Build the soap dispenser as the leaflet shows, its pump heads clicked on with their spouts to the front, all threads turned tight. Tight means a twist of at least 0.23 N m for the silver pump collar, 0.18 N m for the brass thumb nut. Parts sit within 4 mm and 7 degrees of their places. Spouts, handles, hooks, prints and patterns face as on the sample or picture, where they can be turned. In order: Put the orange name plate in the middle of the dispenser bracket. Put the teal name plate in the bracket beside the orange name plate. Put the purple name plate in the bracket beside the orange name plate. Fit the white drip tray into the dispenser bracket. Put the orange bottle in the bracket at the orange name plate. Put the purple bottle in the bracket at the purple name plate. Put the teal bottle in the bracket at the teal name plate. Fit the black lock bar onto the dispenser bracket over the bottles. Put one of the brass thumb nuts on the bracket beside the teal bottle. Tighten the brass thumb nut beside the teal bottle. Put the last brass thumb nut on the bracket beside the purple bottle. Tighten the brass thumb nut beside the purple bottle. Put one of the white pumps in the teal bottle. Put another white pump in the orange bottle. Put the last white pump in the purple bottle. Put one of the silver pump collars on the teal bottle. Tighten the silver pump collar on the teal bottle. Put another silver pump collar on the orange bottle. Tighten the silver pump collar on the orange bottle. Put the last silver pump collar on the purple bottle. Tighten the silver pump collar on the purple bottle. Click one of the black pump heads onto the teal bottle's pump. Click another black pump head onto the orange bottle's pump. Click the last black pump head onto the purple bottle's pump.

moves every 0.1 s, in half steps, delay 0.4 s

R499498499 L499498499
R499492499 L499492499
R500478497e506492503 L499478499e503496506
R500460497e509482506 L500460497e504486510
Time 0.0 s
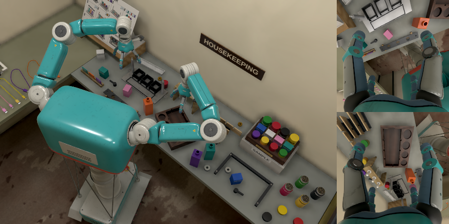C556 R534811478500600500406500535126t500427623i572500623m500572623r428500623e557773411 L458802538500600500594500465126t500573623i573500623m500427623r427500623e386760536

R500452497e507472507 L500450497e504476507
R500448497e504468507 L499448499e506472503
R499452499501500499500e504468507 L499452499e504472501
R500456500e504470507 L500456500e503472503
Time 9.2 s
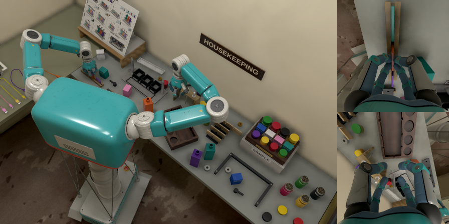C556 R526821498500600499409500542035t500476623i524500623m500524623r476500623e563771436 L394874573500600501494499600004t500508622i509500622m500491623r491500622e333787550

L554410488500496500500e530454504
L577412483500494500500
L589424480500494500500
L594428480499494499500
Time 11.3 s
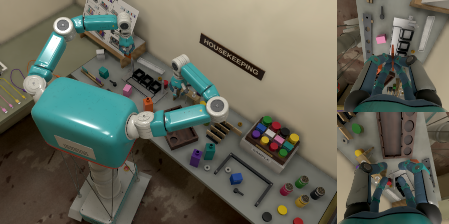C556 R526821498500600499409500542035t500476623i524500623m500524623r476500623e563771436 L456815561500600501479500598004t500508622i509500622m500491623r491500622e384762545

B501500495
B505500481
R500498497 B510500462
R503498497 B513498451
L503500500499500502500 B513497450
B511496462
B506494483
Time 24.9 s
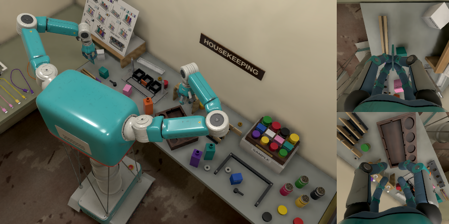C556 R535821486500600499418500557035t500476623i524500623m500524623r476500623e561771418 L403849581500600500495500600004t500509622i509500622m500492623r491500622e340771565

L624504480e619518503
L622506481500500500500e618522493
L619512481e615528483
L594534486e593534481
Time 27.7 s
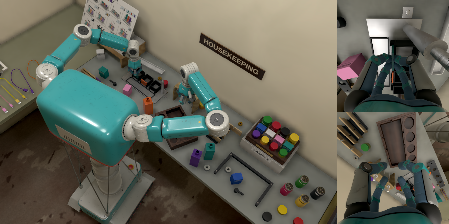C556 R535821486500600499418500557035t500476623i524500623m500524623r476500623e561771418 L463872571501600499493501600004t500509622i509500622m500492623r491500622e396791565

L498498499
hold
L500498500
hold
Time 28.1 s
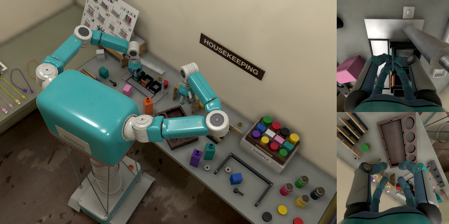C556 R535821486500600499418500557035t500476623i524500623m500524623r476500623e561771418 L463874572501600500494500600004t500509622i509500622m500492623r491500622e396792565

hold
hold
Lt500490494i484500490m500519487r516500490
Lt500496498i494500497m500507496r506500497
Lt500501500i501500500m500499500r499500500
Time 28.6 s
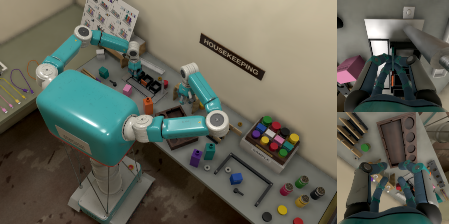C556 R535821486500600499418500557035t500476623i524500623m500524623r476500623e561771418 L463874571501600499494501600004t500509622i509500623m500491623r491500622e396792565

Lt500502500i502500500m500498500r498500500
Lt500503500i503500500m500497500r497500500
Lt500504500i504500500m500496500r496500500
Lt500504500i504500500m500496500r496500500
Lt500504500r496500500
Lt500501500
Lr497500500
L499494497t500500501i501500500m500498500r499500501
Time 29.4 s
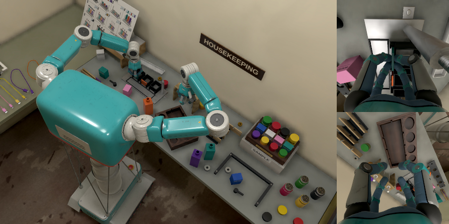C556 R535821486500600499418500557035t500476623i524500623m500524623r476500623e561771418 L463874572501600499493501600012t500513622i513500623m500487623r488500622e396792565

L499482497t500501501
L498468499i501500500
L492450497t500501500
L482438495t500501500
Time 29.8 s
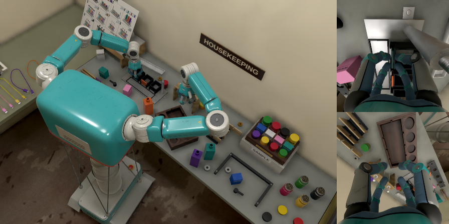C556 R535821486500600499418500557035t500476623i524500623m500524623r476500623e561771418 L463874572501600499493501600016t500515622i515500623m500485623r484500622e396792565

L449440490
L415452483t500501500i501500500m500499500r499500500
L392472481500502500500t500501500
L384486479
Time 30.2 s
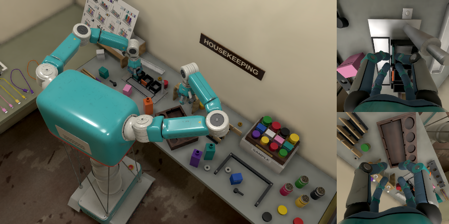C556 R535821486500600499418500557035t500476623i524500623m500524623r476500623e561771418 L462866571501600500494500600019t500516623i516500623m500484623r484500623e393785566

L382492478r499500500
L382494478501500503500
L383498477i501500500
L389504478e400486481
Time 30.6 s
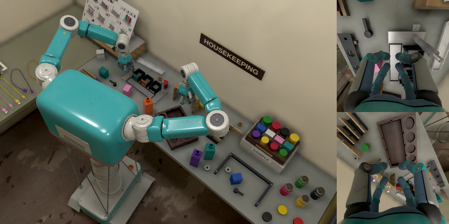C556 R535821486500600499418500557035t500476623i524500623m500524623r476500623e561771418 L443858568501600500494500600020t500517623i517500623m500483623r483500623e371777570

L412526484500502500500e425498483
L442546490
L470548494
L489536498
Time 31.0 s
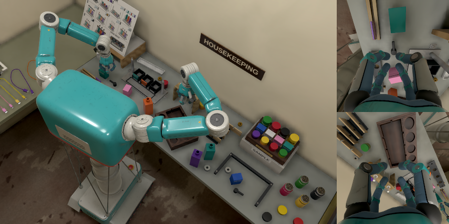C556 R535821486500600499418500557035t500476623i524500623m500524623r476500623e561771418 L414857563500600500494500600021t500517623i517500623m500483623r483500623e348773568

L498518499
hold
hold
L500514500
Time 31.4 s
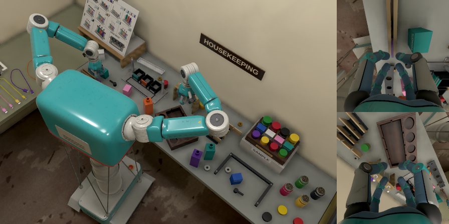C556 R535821486500600499418500557035t500476623i524500623m500524623r476500623e561771418 L406867562501600500495500600021t500517623i518500623m500483623r483500623e342778567

L500532500501498503500
L500538500
L500532500
L498518499
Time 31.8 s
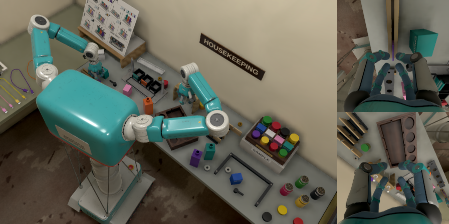C556 R535821486500600499418500557035t500476623i524500623m500524623r476500623e561771418 L406868562500600500495500600021t500517623i518500623m500483623r483500623e343779567

hold
hold
Lt500496500i496500500m500504500r504500500
L500498500m500505500r505500500
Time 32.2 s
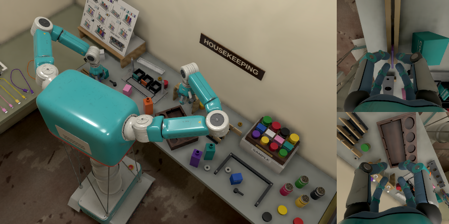C556 R535821486500600499418500557035t500476623i524500623m500524623r476500623e561771418 L406876562499600500494500600021t500517623i518500623m500483623r483500623e345783568

Lt500495500i496500500m500505500r505500500
Lt500495500i495500500m500506500r505500500
Lt500495500i495500500m500506500r505500500
Lt500495500i495500500m500506500r505500500
Lt500499500i499500500m500503499r502500499
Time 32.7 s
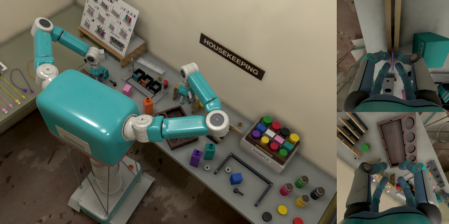C556 R535821486500600499418500557035t500476623i524500623m500524623r476500623e561771418 L406877562499600500494500600013t500513623i514500623m500486623r486500623e345783568

Lt500493496i490500494m500511493r511500494
Lt500487491i481500487m500520486r519500487
Lt500483488i476500483m500525482r524500483
Lt500485490i479500486m500523484
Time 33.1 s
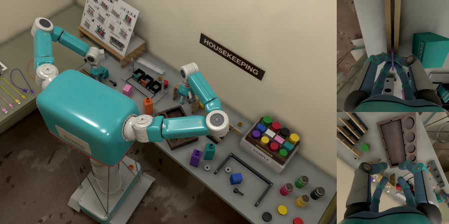C556 R535821486500600499418500557035t500476623i524500623m500524623r476500623e561771418 L406876562499600500494500600008t500510624i512500624m500489625r489500624e345783568

Lr522500485
hold
hold
L499482497
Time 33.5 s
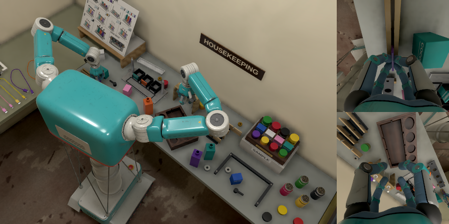C556 R535821486500600499418500557035t500476623i524500623m500524623r476500623e561771418 L406877562499600500494500600003t500508622i509500622m500491623r491500622e345783568

L501464498
L503444499e494464494
L507426500500498500500
L521404505500488500500
L538392509500478500500
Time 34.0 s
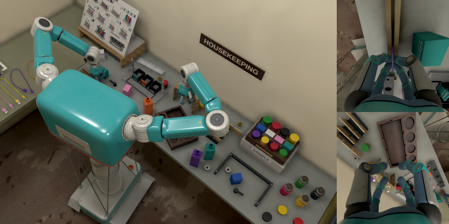C556 R535821486500600499418500557035t500476623i524500623m500524623r476500623e561771418 L406872562499600500494500600003t500508622i509500622m500491623r491500622e344781568

L553388511500472500500
L562390513498468499500e541452496
L568390514498464499500e548452496
L565394515500464500500e551458496
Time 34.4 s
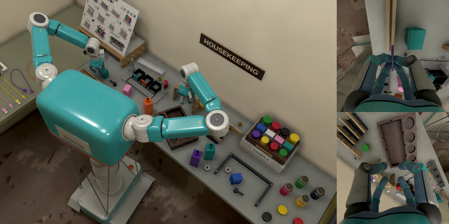C556 R535821486500600499418500557035t500476623i524500623m500524623r476500623e561771418 L412851564499600501483499598003t500508622i509500622m500491623r491500622e344771566

L559404513500468500500e548460494
L551416510500474500500
L538436509501480498500
L524460504500488500500
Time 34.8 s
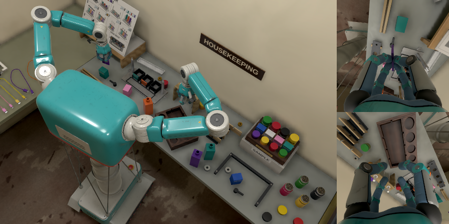C556 R535821486500600499418500557035t500476623i524500623m500524623r476500623e561771418 L425830567500600500460500592003t500508622i509500622m500491623r491500622e354761565

L511480502500494500500
hold
hold
hold
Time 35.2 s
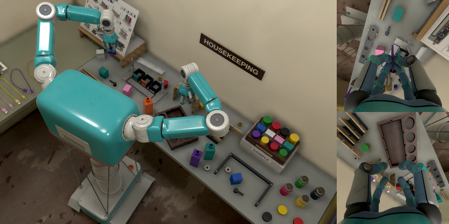C556 R535821486500600499418500557035t500476623i524500623m500524623r476500623e561771418 L434816569500600500446500584003t500508622i509500622m500491623r491500622e362755564

B500500497
B500500487
B499500472
L501496496 B499499459
R499498494 B499498449
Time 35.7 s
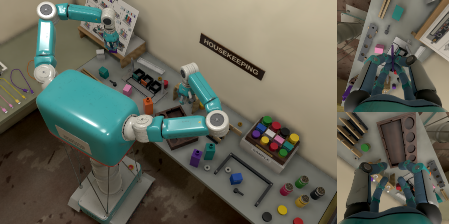C556 R535821486500600499418500557035t500476623i524500623m500524623r476500623e561771418 L435815569500600500445500584003t500508622i509500622m500491623r491500622e362755564

R501498498 L503498499 B498496440
B498495431
R499498497 B498493427
R501498498 B498490428
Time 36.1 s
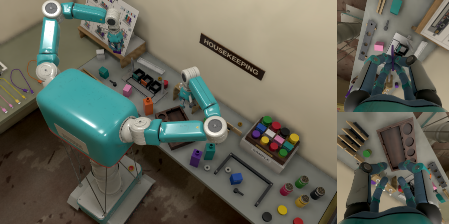C556 R537821473500600499424500566035t500476623i524500623m500524623r476500623e556771403 L446815567500600500455500589003t500508622i509500622m500491623r491500622e374755570

L502498501 B498488430
B498486434
B499483442
B500481450
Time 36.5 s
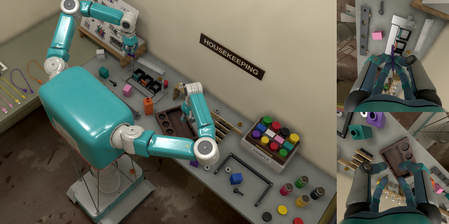C556 R538821452500600499438500578035t500476623i524500623m500524623r476500623e541771376 L466815561500600500472500596003t500508622i509500622m500491623r491500622e399755577

L500498500 B500479464
B501478476
R496496502
L496496498
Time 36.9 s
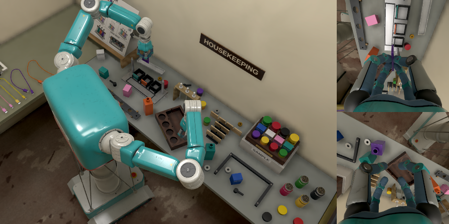C556 R535821428499600500455500589035t500476623i524500623m500524623r476500623e525771357 L486815550500600500492500600003t500508622i509500622m500491623r491500622e421755580

R500498500
hold
hold
hold
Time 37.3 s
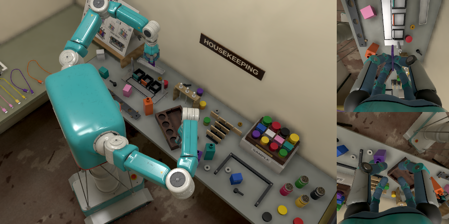C556 R533821424499600500459500591035t500476623i524500623m500524623r476500623e521771353 L490815547500600500496500600003t500508622i509500622m500491623r491500622e425755580

L498512500 B500500500
L500532500
L496552496
R500498504 L498574504500498500500
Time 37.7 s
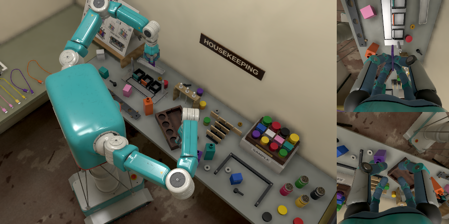C556 R533821424499600499459500591035t500476623i524500623m500524623r476500623e521771353 L490815547500600500496500600003t500508622i509500622m500491623r491500622e425755580

R504500508500498500500 L500596506500496500500
L498604502500496500500
L498602498
R496496494 L502600498
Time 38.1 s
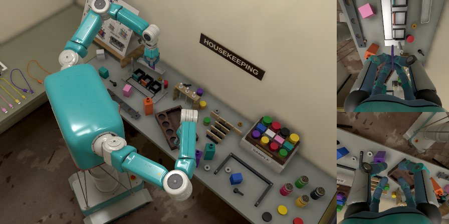C556 R533821423499600500459500591035t500476623i524500623m500524623r476500623e520771352 L490827547500600500496500600003t500508622i509500622m500491623r491500622e427760581

R500498496500502500500 L504592500
R498498498 L502576498e520536495
L500552498
L498532498
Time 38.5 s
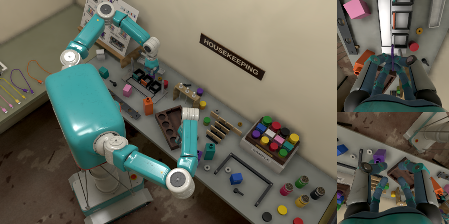C556 R533821424500600500458500591035t500476623i524500623m500524623r476500623e521771353 L490850548499600500494500600003t500508622i509500622m500491623r491500622e432771583

R498496498 L498514500502500500500
Li480500487m500523484r521500486
hold
hold
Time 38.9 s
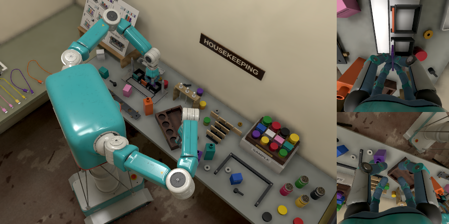C556 R533821424500600500459500591035t500476623i524500623m500524623r476500623e521771353 L490864547500600500494500600003t500508622i509500622m500491623r491500622e435778582

hold
hold
L500498498
hold
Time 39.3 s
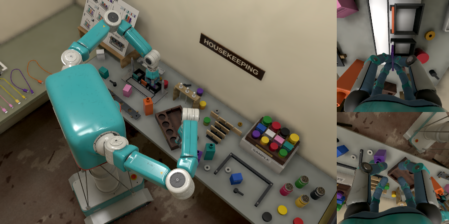C556 R533821424500600500459500591035t500476623i524500623m500524623r476500623e521771353 L490864548499600501494499600003t500508622i509500622m500491623r491500622e435778582

hold
hold
hold
L500504498498502500500
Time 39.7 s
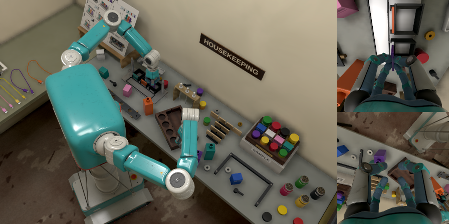C556 R533821424500600500459500591035t500476623i524500623m500524623r476500623e521771353 L490864548499600501494499600003t500508622i509500622m500491623r491500622e435778582

L500508498498504500500
L498508498498504500500
L498508500
L498508500
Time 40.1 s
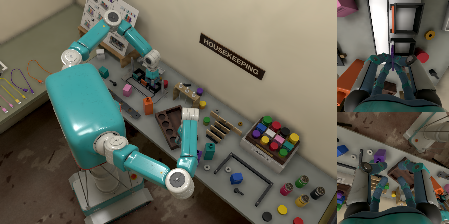C556 R533821424500600500459500591035t500476623i524500623m500524623r476500623e521771353 L490865547499600501494499600003t500508622i509500622m500491623r491500622e435779582

L498510500
L500510498
L500508498
L498508500
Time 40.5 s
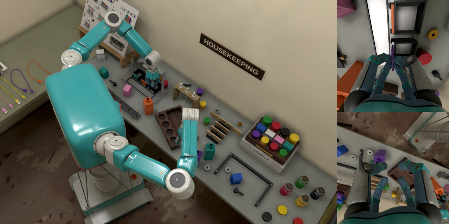C556 R533821424500600500459500591035t500476623i524500623m500524623r476500623e521771353 L491867547499600499497501600003t500508622i509500622m500491623r491500622e436780582

L498508500
L498508500
L500508500
L500508500
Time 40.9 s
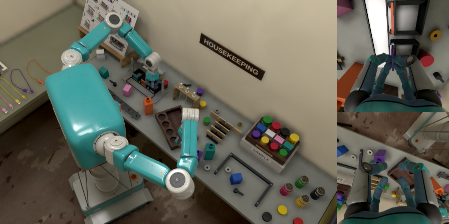C556 R533821424500600500459500591035t500476623i524500623m500524623r476500623e521771353 L491870547499600499497501600003t500508622i509500622m500491623r491500622e436782582

L498508498
L498508498
L498508500
L498498500
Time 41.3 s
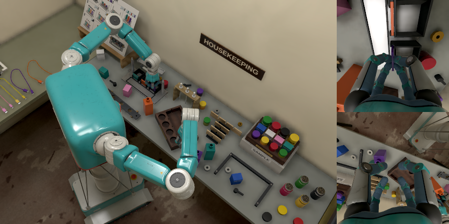C556 R533821424500600500459500591035t500476623i524500623m500524623r476500623e521771353 L491872547499600499497501600003t500508622i509500622m500491623r491500622e437784581

hold
hold
hold
hold
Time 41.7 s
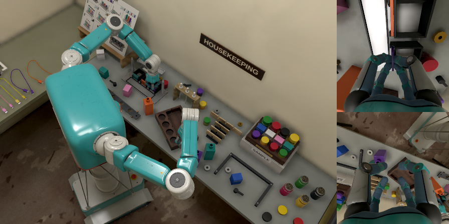C556 R533821424500600500459500591035t500476623i524500623m500524623r476500623e521771353 L491874547500600499497501600003t500508622i509500622m500491623r491500622e437784581

hold
Lt500487491i482500489m500522485r519500488
Lt500494496i492500495m500510494r509500495
Lt500501500i501500500m500499500r499500500
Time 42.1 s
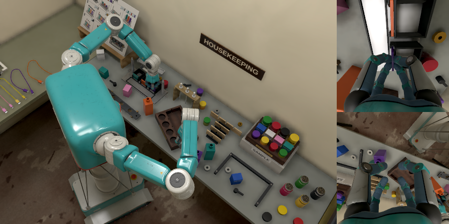C556 R533821424500600500459500591035t500476623i524500623m500524623r476500623e521771353 L491874547499600499497501600003t500508622i509500622m500491623r491500622e437784581

Lt500502500i502500500m500498500r498500500
Lt500503500i503500500m500497500r497500500
L500498500t500504500i503500500m500497500r496500500
Lt500505500i505500500m500494500r495500500
